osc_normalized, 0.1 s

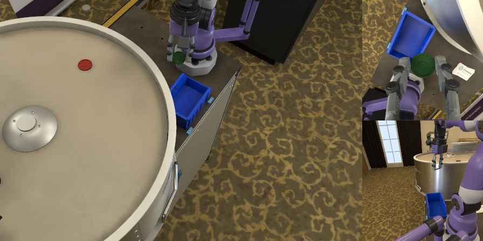R 203 -113 277, 13 -7 -99, -20 -98 5, 34. Camera 730 -256 917, -47 15 -87, 20 98 6

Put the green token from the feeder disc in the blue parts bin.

[-0.018, 0.049, -0.134, 0.012, 0.022, 0.073, 1.00]
